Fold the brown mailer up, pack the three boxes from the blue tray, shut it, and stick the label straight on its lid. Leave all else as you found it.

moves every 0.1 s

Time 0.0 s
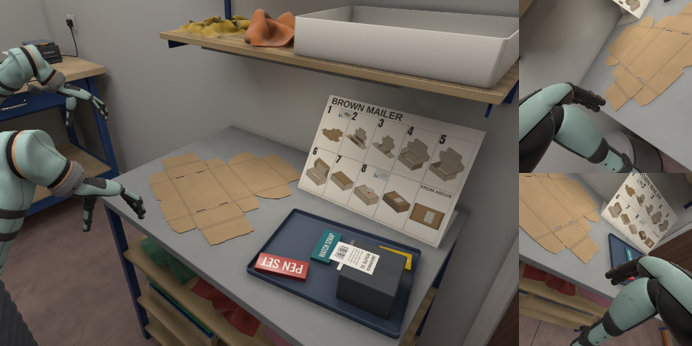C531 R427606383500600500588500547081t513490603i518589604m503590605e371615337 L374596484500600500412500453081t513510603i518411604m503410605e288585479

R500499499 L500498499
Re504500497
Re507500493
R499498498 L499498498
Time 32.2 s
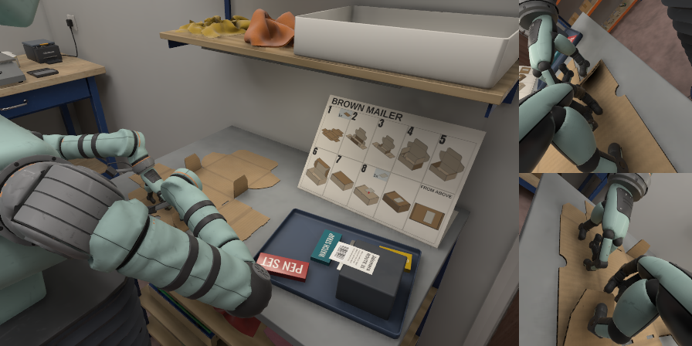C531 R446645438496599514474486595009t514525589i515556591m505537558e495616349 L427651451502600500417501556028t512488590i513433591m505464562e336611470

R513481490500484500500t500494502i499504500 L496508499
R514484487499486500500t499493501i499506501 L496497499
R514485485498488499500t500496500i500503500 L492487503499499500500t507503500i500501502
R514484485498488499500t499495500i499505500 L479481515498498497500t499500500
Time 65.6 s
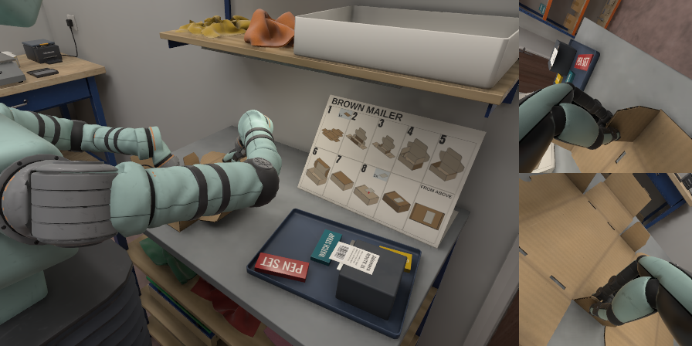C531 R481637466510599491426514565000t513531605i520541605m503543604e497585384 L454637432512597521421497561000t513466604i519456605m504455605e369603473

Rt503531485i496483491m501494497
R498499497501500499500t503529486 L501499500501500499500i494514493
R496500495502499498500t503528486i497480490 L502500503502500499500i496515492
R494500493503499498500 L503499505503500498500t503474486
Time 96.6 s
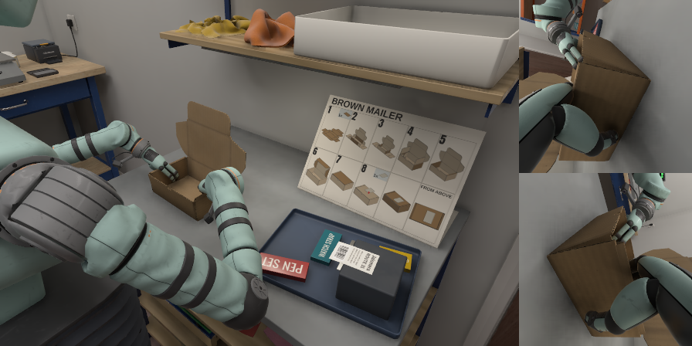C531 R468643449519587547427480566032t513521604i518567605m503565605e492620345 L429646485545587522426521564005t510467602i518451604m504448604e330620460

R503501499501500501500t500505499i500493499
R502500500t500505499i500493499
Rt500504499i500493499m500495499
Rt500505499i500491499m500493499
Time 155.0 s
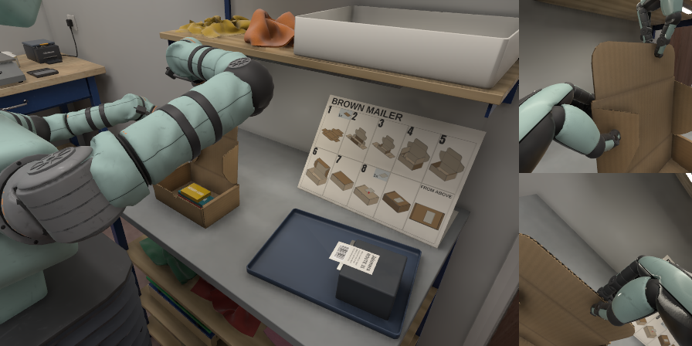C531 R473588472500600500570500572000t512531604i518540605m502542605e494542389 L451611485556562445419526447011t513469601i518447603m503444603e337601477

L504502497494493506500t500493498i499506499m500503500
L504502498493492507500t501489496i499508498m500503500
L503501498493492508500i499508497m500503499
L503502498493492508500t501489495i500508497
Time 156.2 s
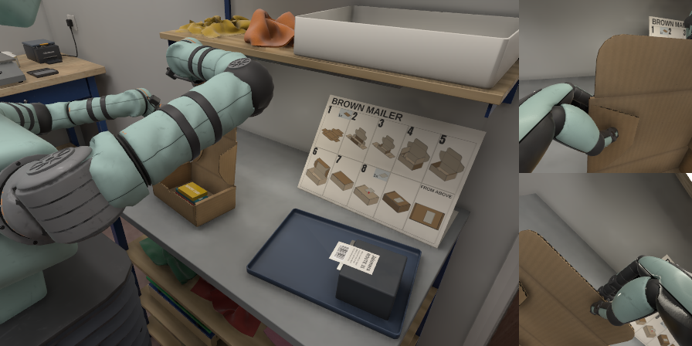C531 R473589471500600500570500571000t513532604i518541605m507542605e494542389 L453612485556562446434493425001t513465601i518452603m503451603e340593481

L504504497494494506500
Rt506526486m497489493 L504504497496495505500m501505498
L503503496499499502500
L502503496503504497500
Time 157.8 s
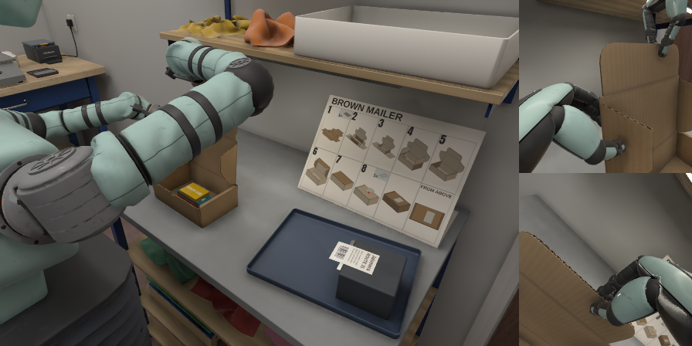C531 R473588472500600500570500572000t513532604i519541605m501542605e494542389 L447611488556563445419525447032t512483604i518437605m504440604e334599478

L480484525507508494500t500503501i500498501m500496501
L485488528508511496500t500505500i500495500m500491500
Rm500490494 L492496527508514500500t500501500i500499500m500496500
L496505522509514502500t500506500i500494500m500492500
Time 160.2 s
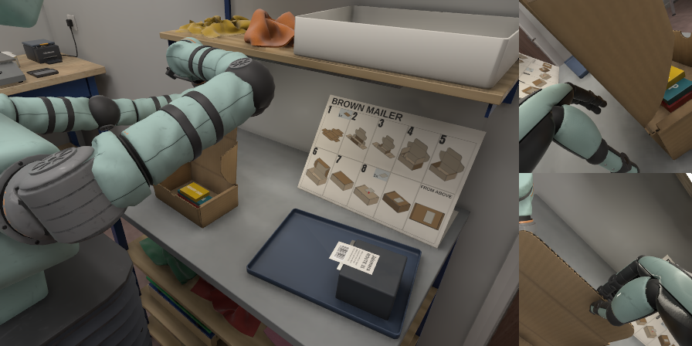C531 R473588472500600500570500572000t514532604i519541605m504542606e494542389 L457635490491596475425510566080t512507604i518414605m504415605e392585470

L510505481
L505502487m500498500
hold
hold
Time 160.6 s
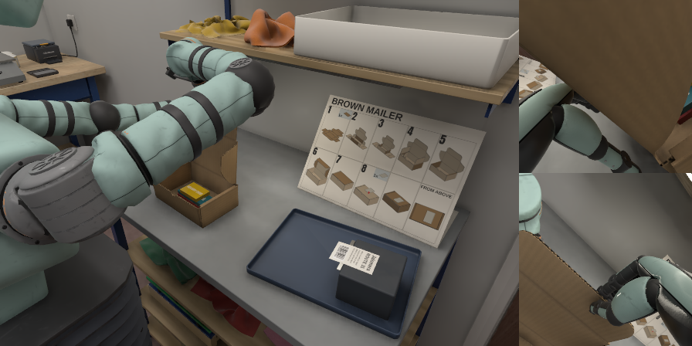C531 R473588472500600500570500572000t514532604i519541605m504542605e494542389 L461637484491596475426510566081t513509604i518414605m504412605e392588469

hold
hold
L500500491499498501500
R499498498501500499500 L501501484498497502500
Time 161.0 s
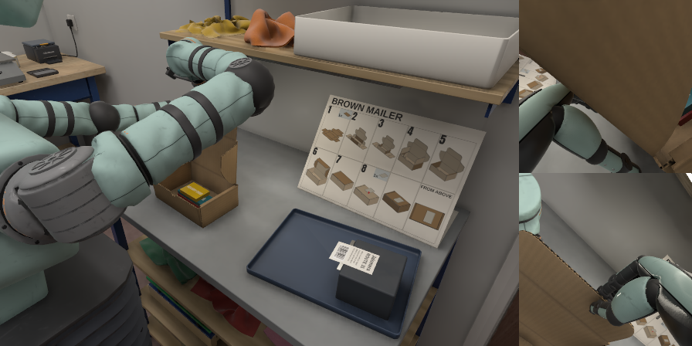C531 R473588472500600500570500572000t514532604i519541605m504542605e494542389 L461638483491596474425510565081t513509604i518414605m504412605e391589469

R495498495505497495500 L500500484
R491497492509495491500 L500498488
R490498490512497489500 L499498492499500500500
R491500489513499488500
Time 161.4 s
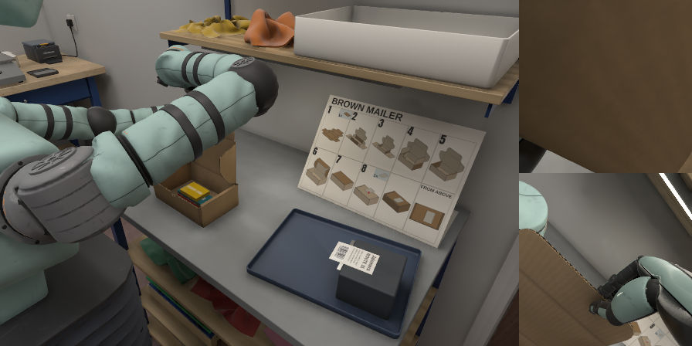C531 R471588470509599510566487574000t514532604i519541605m504542605e496541387 L462638478490596473424510564081t513509604i518414605m504412605e388592470

R491502489513500488500
R490504489513500488500
R490506489513500488500
R490509490513500488500t504526487m500489493
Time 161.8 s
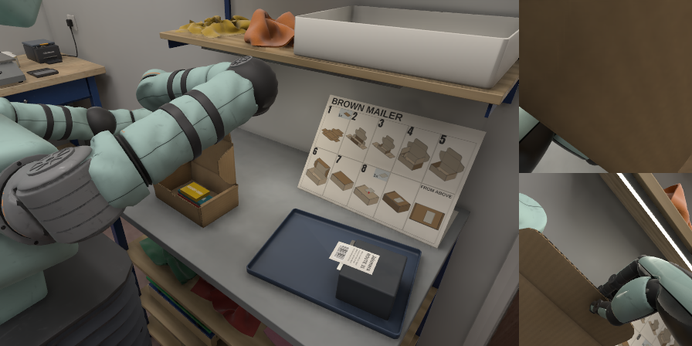C531 R467589465529590533560457567000t514533604i519542605m504542605e495541387 L462638478490596472423511564081t513509604i517414605m504412605e388592470

R491512491513500488500
R492515492513500488500t502525488i496480490m500490495
R494518493513501488500 Li501498499
R495520494512501488500e498540511
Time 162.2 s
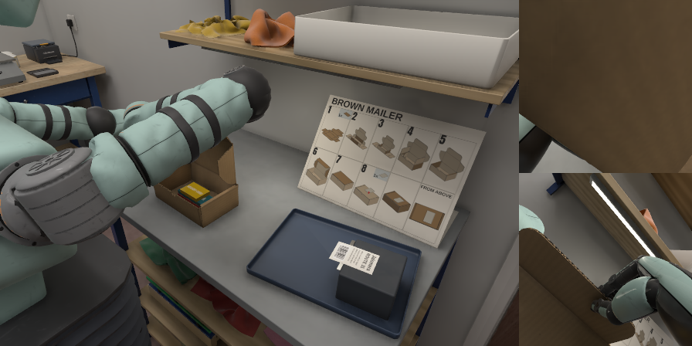C531 R464590462542576549551435557000t514534603i519543606m504544606e493547392 L462638478490596472423511563081t513509604i517414605m504412605e389592469

R496520496512500488500e500551507 Li502497499
R497519496513500488500e500552503
R497517496513501488500t503527486m500491495e498549500 Li501496499
R497516496512501489500e496542498
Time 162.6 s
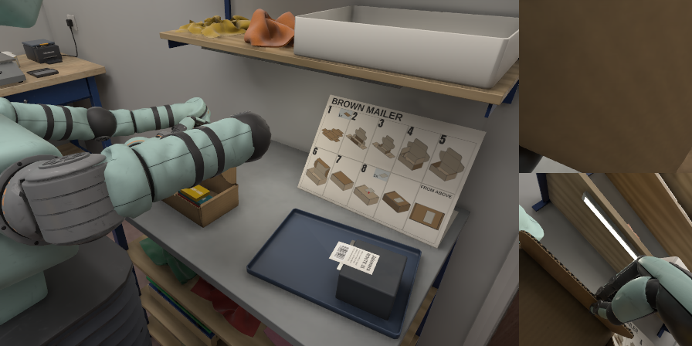C531 R463597461556553563535415540000t513531604i518541605m504543605e493569393 L462638478490596472423511563081t513509604i518413605m504412605e388592470

R498511497507500493500e497524499
R500506499 Le501496501
hold
hold
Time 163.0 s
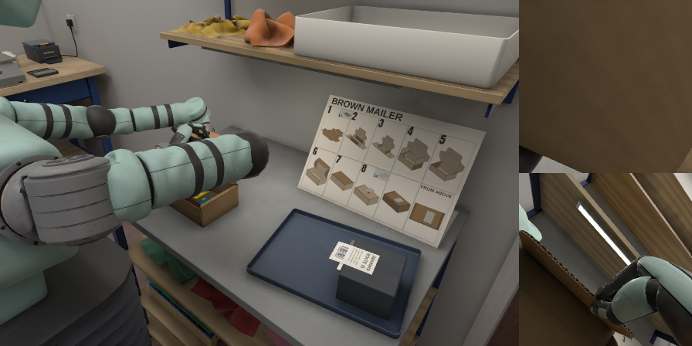C531 R462599460559544567529410533000t513532604i518542605m504543605e493575393 L462638478490596472423511563081t513509604i518411604m504412605e388591470

R500499499500500500500
hold
Li500501500
R500501500
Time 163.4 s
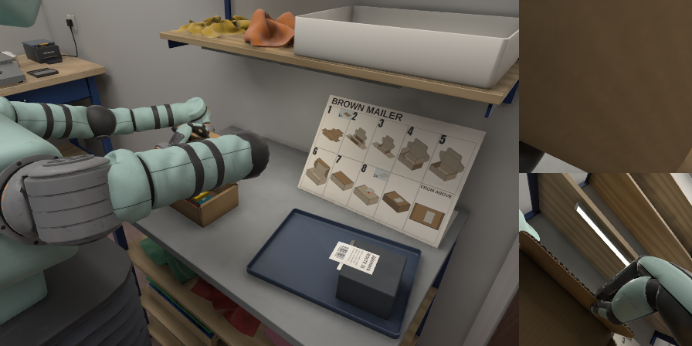C531 R462598460559543568529410532000t513532604i518542605m505543605e493575392 L462638478490596472423511563081t513509604i518411604m504412605e388591470

R499499499500500500500
hold
hold
hold
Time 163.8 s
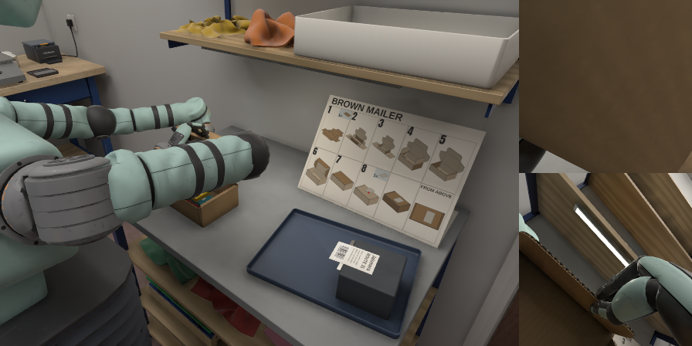C531 R462598460559543569529410532000t513532604i518541605m505542605e493575392 L462638478490596472424511564081t513509604i518412604m504412605e388592470

R499499499500500500500 Li500501501
hold
hold
R500500500
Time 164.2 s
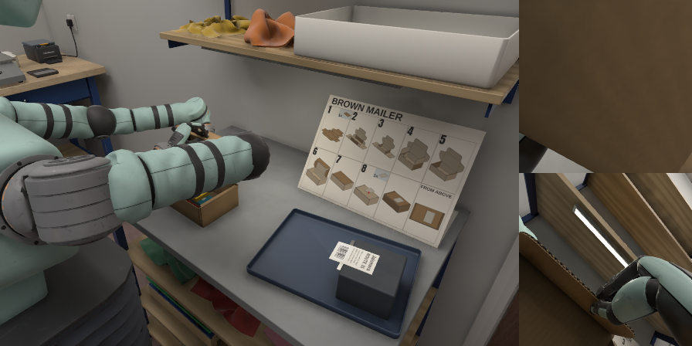C531 R462598459558542569529409531000t513532604i518541605m505542605e493575392 L462638478490596472424511564081t513509604i518412605m504412605e388592470

hold
Rt502516494i498490496m500496498
Rt500502500i500499500m500499500
Rt500499500i500501500m500501500
Rt500499500i501501501m500501500
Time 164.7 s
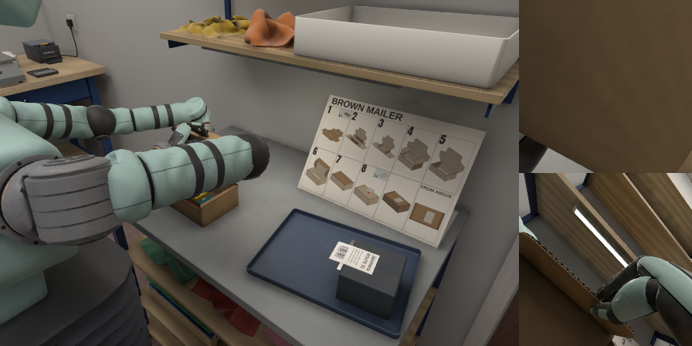C531 R462598460558542569529409531001t513530605i518544606m505544606e493575392 L462638478490596472423511564081t513509604i518412605m504412605e388591470

Rt500498499i500501500m500502499
Rt500498500i500502500m500502500
Rt500495500i500508500m500506500
Rt500497500i500509498m499506500
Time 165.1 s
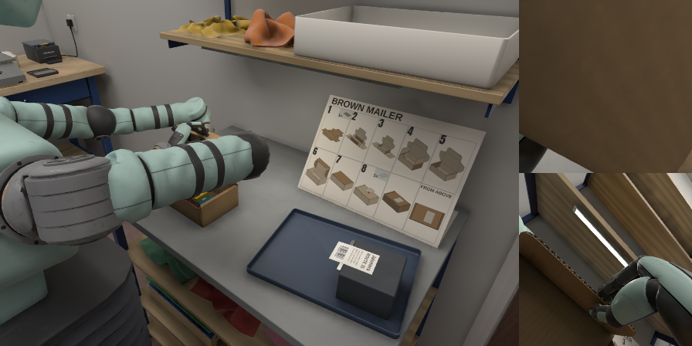C531 R462598460558543569529409531006t513528604i518546607m505547605e493575392 L462638478490596472424511564081t513509604i518412605m504412605e388592470

Rt500499500i500510498
Rt500501500i500507497
R497504496497501501500t500499500i500507498m499503500 L499498499501500501500
R492514490495502502500i500501500e498525494 L500497500502500501500
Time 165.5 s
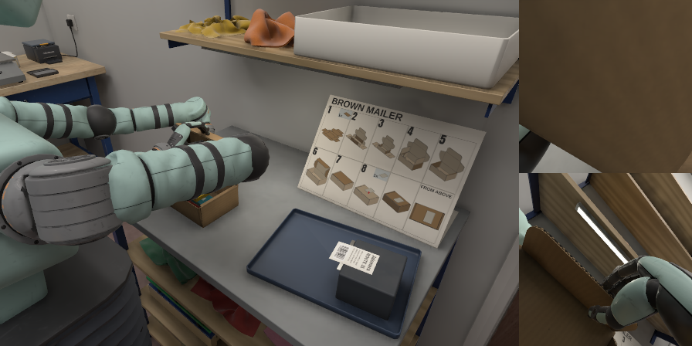C531 R461599459559545567530411534017t513527604i518557603m503556606e493576392 L462638478489596473423509564081t513509604i518413605m504412605e388591470

R487520485496501503500t500496500i500500502m499504499e496539489 L501497500502500501500
R485518482497500503500e495541487
R485517481496500503500t500493500i500503501m500505498e493538487 L499498498502500503500
R485517482494500505500t500493500i500503500e491536486 L500496498505500506500
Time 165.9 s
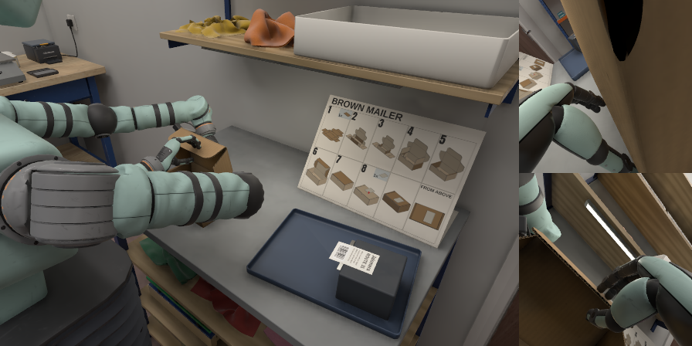C531 R454608451557552564534415539028t513522604i518561606m503562605e490594387 L462638479486596476423504564081t513509604i518413605m504412605e389590470

R485518483492500507500i500503500e490535484 L501493498508500509500
R485521482491500508500t500492500i499506499m501505499e487534483 L501491496510499511500
R486522483491500508500t500495500i499503499m501503499e486533482 L500491495512498511500
R487523485491500507500t500491500i499507499m501508500e486530482 L500492495513496510500
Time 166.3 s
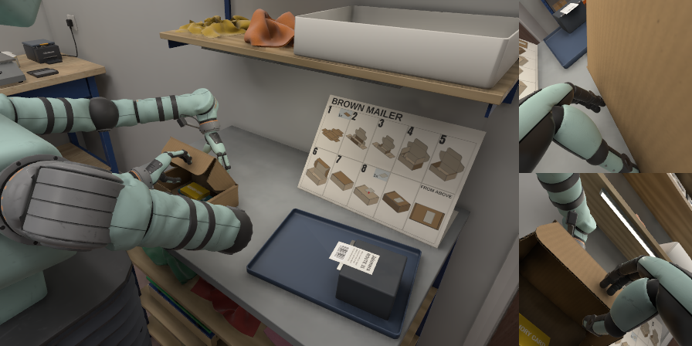C531 R447617444550566556544425549042t513514604i518570605m503568604e484610379 L462635478471595491423482561081t512509604i518413605m504412605e391586470

R489523487491500507500t500495500i499502499m501504500e486526482 L500493495513494510500
R490521488491500508500t500493500i500504500m500505501e487522483 L500493494513492509500t501500500
R492520490491500508500i500502500m500502501e489518485 L499493493512490507500
R494519493492500507500m499501501e491515487 L499494493511490505500
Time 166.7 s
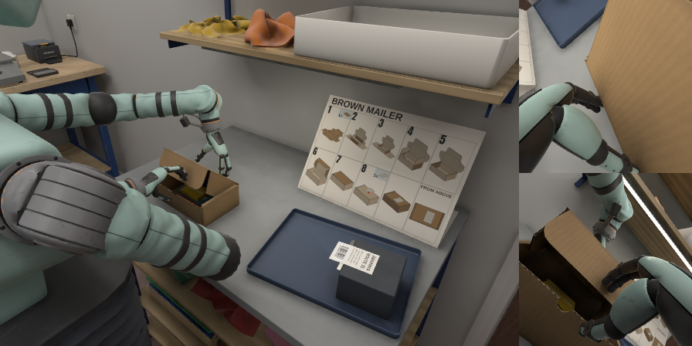C531 R443626439542578547551437558054t512507605i517575605m504573605e478620372 L462632476459591505419461545081t513509604i517413605m504412605e391582472

R496517495493500506500e493511489 L498495494510489504500i501499500
R497516496494500505500i500499501e496506492 L498496493508488503500
R498512498495500504500e499502496 L498497494506491502500
R500505499i501499501e500500499 L499498497503496501500
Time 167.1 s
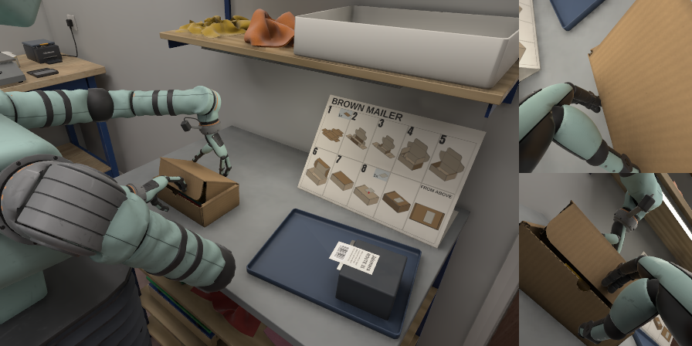C531 R442632437536584541555445563054t513506604i517573605m503573605e476624368 L461631474454589509416454527081t513509604i517412605m504412605e390580473

R500501499i501499500e501500500
Re501499501
hold
hold
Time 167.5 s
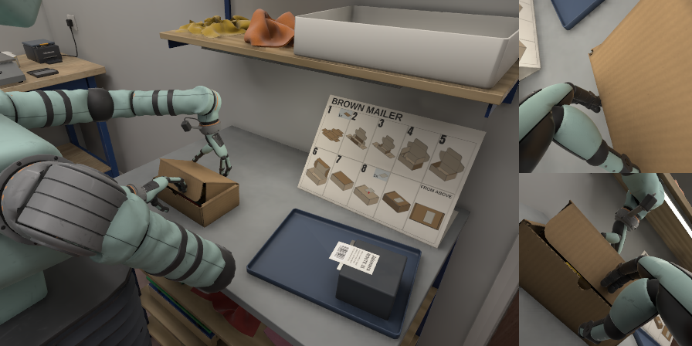C531 R442633437536584541555445563053t513506604i518571605m503573605e476624368 L461631474454589508416454527081t513509604i517412605m504412605e390580474

R500503499498500502500 L498498496503494500500
R501505498496499504500 L498498494506488499500i502499500
R501503498497499503500 L497499494503487496500
Ri500502500m501500500 L496500496500488493500
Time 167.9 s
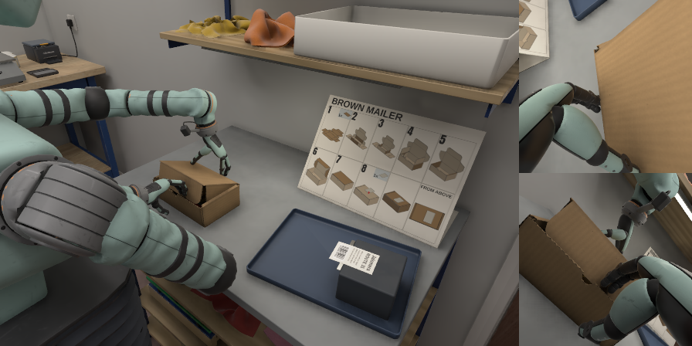C531 R442634436533586538557450565053t513506604i518572605m503572605e477624367 L461631472455589506412455512081t513509604i518411604m504412605e387580475

R498499498 L497501497499489491500
R496498497 L497502498499491490500
R495494495 L496503497499493490500i500501501
R495490491 L495504497500494489500
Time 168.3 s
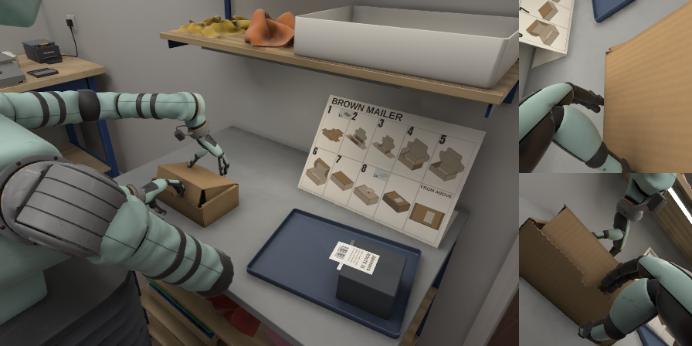C531 R440633435533587538557450565054t513506604i518573605m504572605e475626366 L460632471470595500405470499081t510513602i519412605m504412605e379583479

R497483485m499500500 L495505498500496487500t504495502i499501500
R500477482i500499500e488513485 L496506499500499487500
R501483487 L497503500500500492500t505495502
Lt504495502
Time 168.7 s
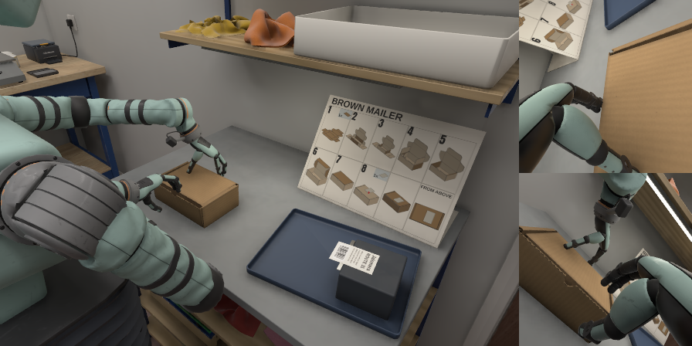C531 R440626429532587538557450566053t513506604i518573605m503572605e471630361 L459634471483599499401483496081t512510603i518415606m504412605e371588480

L500501499i500496499
L500501499t504495502
hold
R503496499t500502500i500499500 L499498499
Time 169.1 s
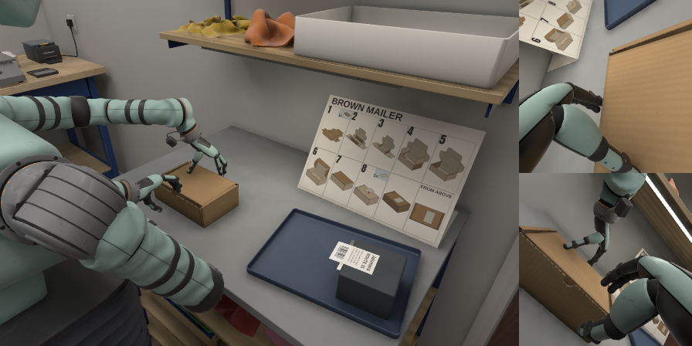C531 R440626429533587538557450565053t513506604i518572605m503572605e471630361 L459634471483599499402483497081t512510603i518412605m504412605e371588480

R513487500500499500500t500501500e507498497 L500487500i499500500
R522478502e511495497 L499477501t502497501i500501500
R526474502501503499500i500499500m500499500 L492475503501502499500t498496501i500504501m500502500
R527475500502507497500t500501500m501500500 L483479506500505498500t497498500i500503501m500503500
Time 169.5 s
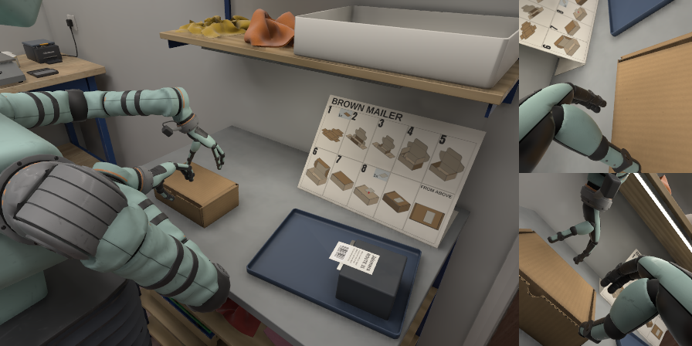C531 R451617430534586538558449564052t513507604i518571605m503572605e474629360 L457625472484599500401484499079t514505605i518414605m504413605e369584482

R527478498504511496500t500505500i500497500m500498500e494505498 L476486508499509498500t498497500i500505501m500505500
R529482496504514495500t500502500i500498500e488508495 L473491509499514497500t499498499i500505500m500507500
R531486492504516495500t500506500i500496500m500498500e490508492 L471494509499516496500t500498499i500509500
R532490488504516494500t500499500i500499500m500498500e494505490 L471495508498516497500t500495499i500505499m500507500
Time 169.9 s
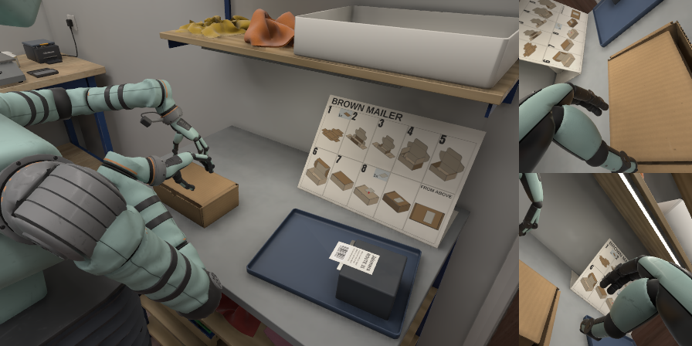C531 R463611428545582535565443550047t513510605i518569605m503570605e470632358 L447622476489599501402489516069t513502605i518421606m504419605e356583485

R532492487504515494500t500499500e498504490 L472495508498516497500t500490500i500508500m500510500
R532493487503515494500t500499500m500500501e500503491 L472494509499517496500t500496501i500501500m500502500
R532493487503516494500m500499500 L472495509499517497500t500486500i500508500m500505500
R533492487503516493500i500499500 L472495509498516497500t500496500i500504500m500503500
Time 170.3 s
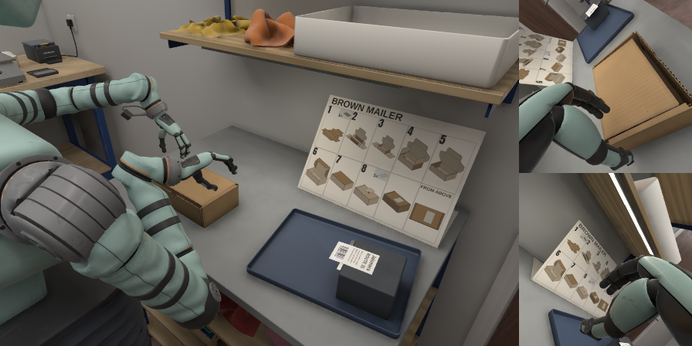C531 R479607422560576525570435529046t513510605i518568605m503569605e469633354 L433620481496600501410496543051t513491605i518428606m504426605e344584485

R533493486502516493500t500505500i500496500m500498500 L472495509498516497500t500492500i500509500m500510500
R532495485502516494500t500502500i500498500m500498500 L474495508499515497500t500491500i500511500m500512500
R531498484502516494500t500505500i500497500m500498500 L485496504499509498500m500512500
R530501482501515493500t500501500i500499500m500499500 L496498501t500493499i500504499m500502499
